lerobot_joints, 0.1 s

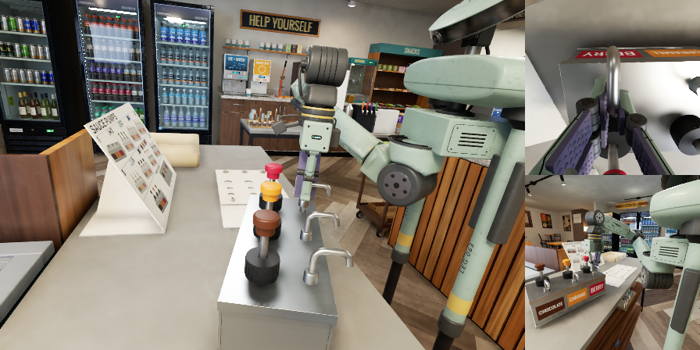R joints 49 112 -55 126 128 -99 -87, 503 131 170, 3 5 -100, 9 99 5, 7. Torso joints 606. Base. Camera 607 688 397, -2 -94 -34, -100 -1 8
{"j1.pos": 49.4, "j2.pos": 112.5, "j3.pos": -54.8, "j4.pos": 126.4, "j5.pos": 128.1, "j6.pos": -98.8, "j7.pos": -86.8, "grip.pos": 6, "t1.pos": 605.7, "forward.pos": 0.0, "left.pos": 0.0, "turn_left.pos": 0.0}

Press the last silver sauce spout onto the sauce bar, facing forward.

{"j1.pos": 49.4, "j2.pos": 111.7, "j3.pos": -55.8, "j4.pos": 127.5, "j5.pos": 126.9, "j6.pos": -98.0, "j7.pos": -86.5, "grip.pos": 0, "t1.pos": 605.6, "forward.pos": -0.1, "left.pos": 0.0, "turn_left.pos": 0.0}
